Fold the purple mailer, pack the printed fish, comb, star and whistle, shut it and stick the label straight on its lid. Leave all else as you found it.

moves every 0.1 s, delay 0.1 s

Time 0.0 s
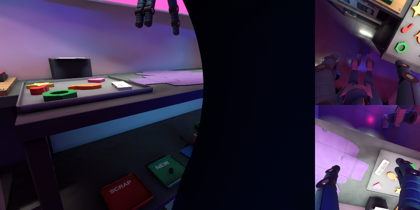C518 R503482354500600500447499415126t500425646i512574647m488574647e574445344 L435480284499600500553500585126t500575645i512426647m488426647e403441220 E443517

hold
R500498500 L500498500
R500492500e499499502 L500492500e501495500
R500485500500500501500e499494503 L501484500e502488500
R500478499e500485502 L501477500501500501500e503481499
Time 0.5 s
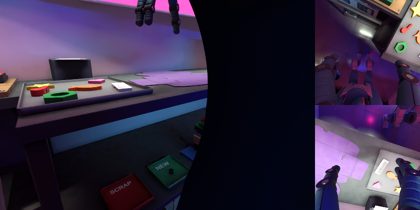C518 R503481353499600500447499415126t500425646i512574647m488574647e574447344 L435479284499600501553500585126t500575645i512426647m488426647e404442220 E443517

R500474499e499480501 L501473499e505477499
R500471499500500500500e498478500 L500471499e506475498
R500476500e500479499 L500476500e506477498
R500480500e501480499 L500479500e505480498
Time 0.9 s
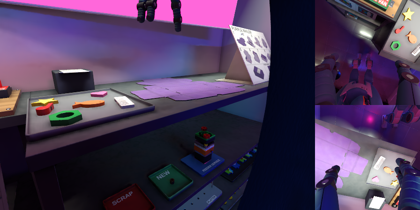C518 R504479352498600500447499415126t500425646i512574647m488574647e574449344 L436477283498600501553500585126t500575645i512426647m488426647e407442218 E443517

R500479500501500501500e502478498 L500479500500500501500e506478497
R500479500e503475497 L501479500e507477496
R501479499e503472496 L501479500e507476496
R500480499e503470495 L500479500e508476495
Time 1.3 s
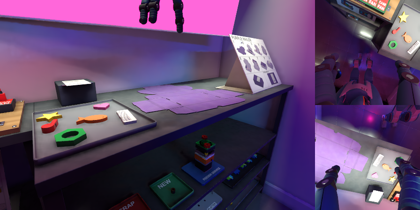C518 R505480352497600501447500415126t500425646i512574647m488574647e576450343 L438478283497600501553500585126t500575645i512426647m488426647e411443217 E443517

R500482500e503469494 L500481500e508477494
R500483500e503469493 L500484500e509479494
R500485500499499500500e503467492 L500485500e510481495
R499488500499499499500e502461490 L499489501500500499500e511483494
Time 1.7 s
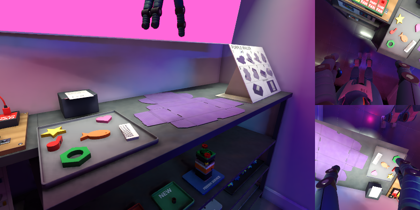C518 R506483351498600501447499415126t500425646i512574647m488574647e579448339 L439481282497600501553500585126t500575645i512426647m488426647e416444214 E443517

R498495501e500461489 L498497501e510489495
R498502501499500499500e499478493 L498504501499500499500
Re497495498 L499505501499500499500
hold
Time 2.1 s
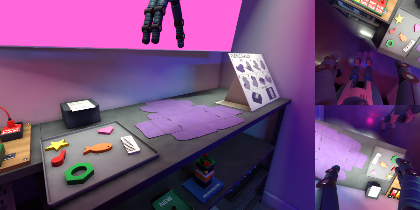C518 R506490351500600499447499415126t500425646i512574647m488574647e579441335 L439489282499600500553500585126t500575645i512426647m488426647e420447212 E443517

L500496500
hold
E557500
hold
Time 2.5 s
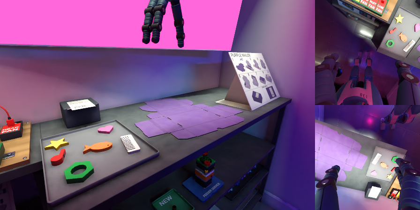C518 R507489351499600499447499416126t500425646i512574647m488574647e580442334 L439488283499600500554500584126t500575645i512426647m488426647e420447213 E443517

hold
hold
hold
hold
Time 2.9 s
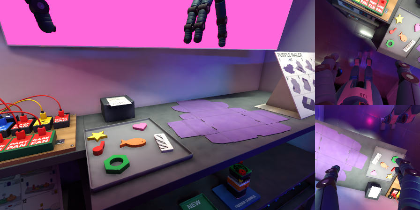C518 R530489348499600499432499427126t500425646i512574647m488574647e599442318 L450488293499600501568500573126t500575645i512426647m488426647e419447228 E454517

hold
R500500500 B500498499
B499495498
B498492497
B497489496
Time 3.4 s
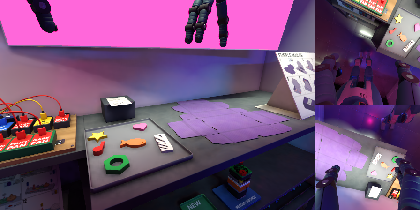C518 R531489348499600500432499427126t500425646i512574647m488574647e600442318 L451488293499600501569500573126t500575645i512426647m488426647e419447229 E454517

B497486494
B496484493
B495481492
B495478491
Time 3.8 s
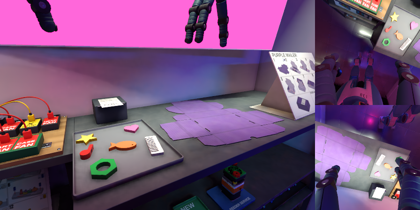C518 R531489348499600499431499427126t500425646i512574647m488574647e599442318 L451488293499600501569500573126t500575645i512426647m488426647e419447229 E454517

B495476490
R501500501 B494474489
B493472488
B492470487
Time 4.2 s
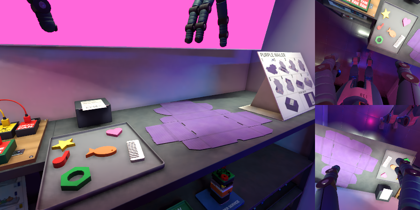C518 R531489348499600499431499427126t500425646i512574647m488574647e599442318 L451488293499600501569500573126t500575645i512426647m488426647e419447228 E454517

B492468487
B492466486
B492465486
B491464485
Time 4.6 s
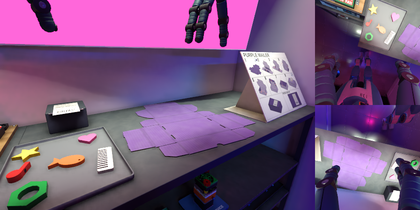C518 R531489348499600500431499427126t500425646i512574647m488574647e599442318 L451487293499600501569500573126t500575645i512426647m488426647e419447229 E454517

B491463485
B491462484
B490461484
B490461484
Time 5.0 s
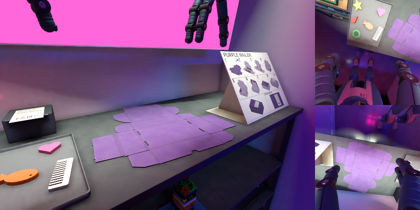C518 R531489348499600500431499427126t500425646i512574647m488574647e599442318 L451487293499600501569500573126t500575645i512426647m488426647e419447229 E454517

B490461484
B491461483
B491461483
B491461484
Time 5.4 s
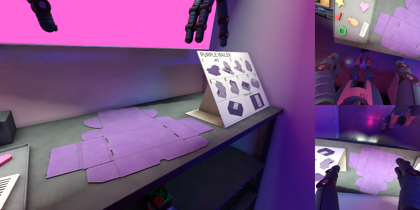C518 R531489348499600499431499427126t500425646i512574647m488574647e599442318 L451487293499600501569500573126t500575645i512426647m488426647e419447229 E454517

B490462485
B491463485
B491464485
B492465485
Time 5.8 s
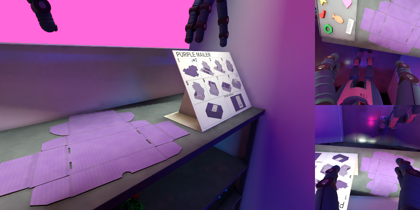C518 R531489348499600499431499427126t500425646i512574647m488574647e599442318 L451487293499600501569500573126t500575645i512426647m488426647e418447228 E454517

L500500500 B492467486
B492469487
B493471488
B493472488
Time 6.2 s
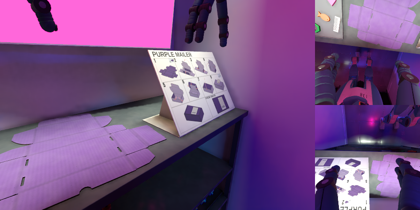C518 R531489348499600499431499427126t500425646i512574647m488574647e599442317 L451487293499600500569500573126t500575645i512426647m488426647e419447228 E454517

B494474489
B495477490
B495479491
B495482493
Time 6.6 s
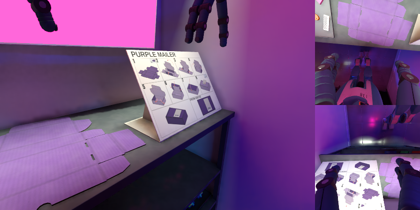C518 R531489348499600499432499427126t500425646i512574647m488574647e599442317 L451487293499600501569500573126t500575645i512426647m488426647e418447228 E454517

B496484494
B497487495
B498490496
B499493497
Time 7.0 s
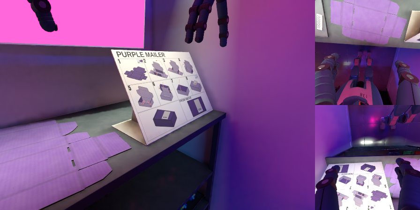C518 R531489348499600499432499427126t500425646i512574647m488574647e599442318 L451487293499600501569500573126t500575645i512426647m488426647e418447228 E454517

B499496498
hold
hold
hold
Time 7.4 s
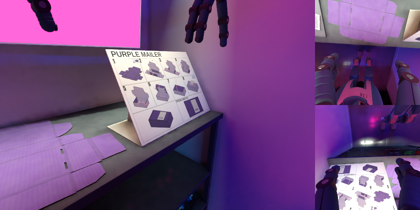C518 R531489348499600499431499427126t500425646i512574647m488574647e599442318 L451487293499600501569500573126t500575645i512426647m488426647e419447228 E454517

hold
hold
hold
hold
E503500
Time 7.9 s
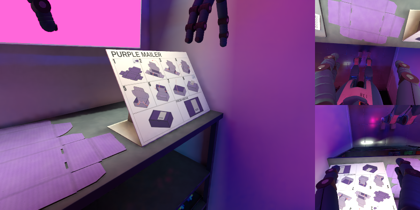C518 R531489348499600499431499427126t500425646i512574647m488574647e599442318 L451487293499600501569500573126t500575645i512426647m488426647e419447228 E454517

E520500
E550500
E584500
E611499
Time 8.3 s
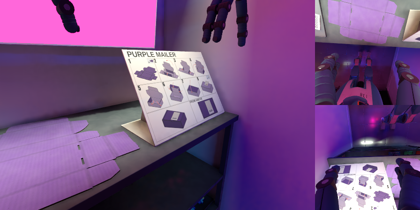C518 R545489343499600500423499436126t500425646i512574647m488574647e610442305 L459487299499600501577500564126t500575645i512426647m488426647e419447238 E461517

E624499
E620499
E599500
E564500
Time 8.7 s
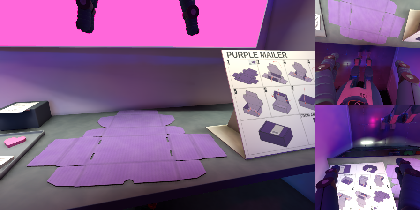C518 R597489307499600500402499482126t500425646i512574647m488574647e634442242 L500487311500600501598500518126t500575645i512426647m488426647e436447277 E491517

hold
hold
hold
hold
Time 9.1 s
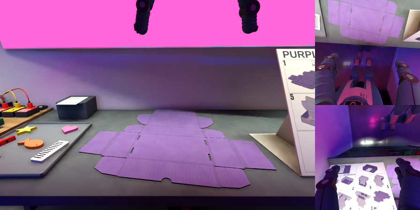C518 R608489290499600500400499498126t500425646i512574647m488574647e635442221 L514487310500600501600500502126t500575645i512426647m488426647e445447287 E500517

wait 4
L502501498499500498500
L505501496497500496500
L507501493496500494500e496500500
L510502491495499492500e494499500
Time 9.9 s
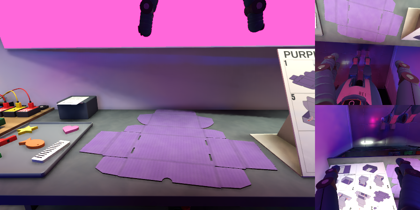C518 R609489290499600500400499498126t500425646i512574647m488574647e635442220 L515488309504600498600496502126t500575645i512426647m488426647e444448288 E500517

L512501488493499490500e493500500
L514501485491499489500e492503501
L516497483489498486500e490502501
L518495481487496484500e488504501
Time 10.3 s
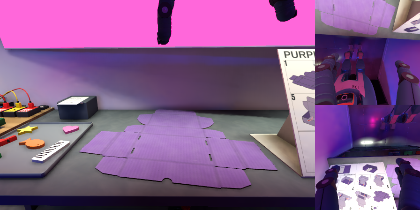C518 R609489290499600500400499498126t500425646i512574647m488574647e635442220 L521488303519597488598481504126t500575645i512426647m488426647e441448288 E500517

L520490479486495483500e487504500
L520487479484494482500e486504500
L521483480481492481500e484505500
L521477482479490480500e483506499
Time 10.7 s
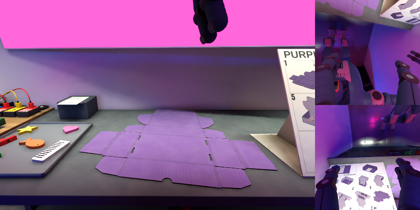C518 R609489290499600500400499498126t500425646i512574647m488574647e635442220 L531483293546584470589459519126t500575645i512426647m488426647e436449288 E500517

L519471485478488480500e482506499
L517467490476485480500e480506498
L515465496473483480500e480508498
L512460504472481480500e480506497
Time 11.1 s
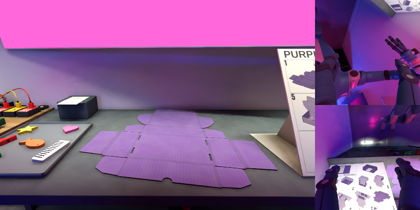C518 R609489290499600500400499498126t500425646i512574647m488574647e635442221 L540470287574553459567447552126t500575645i512426647m488426647e428452287 E500517

L508461514470479482500e479507497
L503463524468477483500e479508496
L498469533467476485500e479508495
L492476542465474487500e478507494
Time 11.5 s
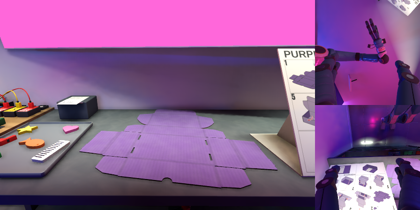C518 R609489290499600500400499498126t500425646i512574647m488574647e635442220 L543452295595512472530466589126t500575645i512426647m488426647e419454285 E500517

L486488549464472490500e478508493
L480496553463471493500e479506492
L476503551461472494500e481504492
L474508549458473494500e485502493
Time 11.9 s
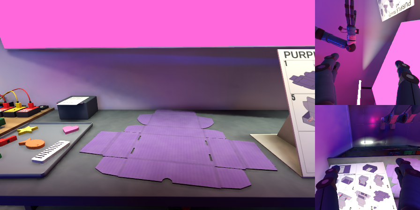C518 R609489290499600500400499498126t500425646i512574647m488574647e635442220 L536447317599494514488518598126t500575645i512426647m488426647e410457282 E500517

L474511543457474494500e488498494
L472515535457474495500e490495494
L469524527457475496500
L467529519459475497500
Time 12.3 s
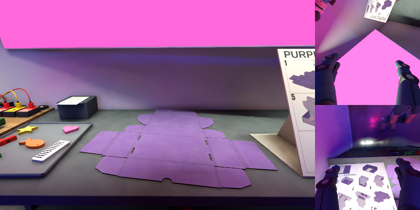C518 R609489290499600500400499498126t500425646i512574647m488574647e635442220 L523453335585507551461573556126t500575645i512426647m488426647e404456279 E500517

L465536511460475498500
L464539502461476500500
L463540493463477502500e492496494
L464539485466478503500e493498495
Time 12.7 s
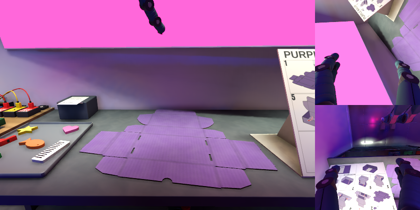C518 R609489290499600500400499498126t500425646i512574647m488574647e635442220 L507469339564540565455589489126t500575645i512426647m488426647e400453276 E500517

L464538479468479504500e493497495
L464534474470480506500e494496495
L465530469472481508500e495496495
L466525467475482509500e495495495
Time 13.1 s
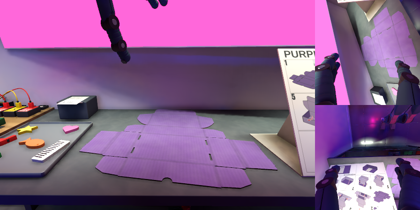C518 R609489290499600500400499498126t500425646i512574647m488574647e635442220 L491486329541573555463568437126t500575645i512426647m488426647e397452274 E500517

L468521467478484509500e496496496
L470517468480486509500e496498497
L473511469482488509500e496497496
L476508471485490508500e496497496
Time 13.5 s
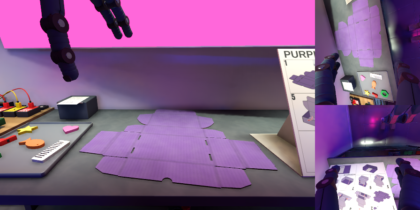C518 R609489290499600500400499498126t500425646i512574647m488574647e635442220 L477495313520591535474540412126t500575645i512426647m488426647e394451271 E500517

L479506475487492508500e498498498
L482506478489493507500e499500499
L485502482492494506500
L488501486493496505500
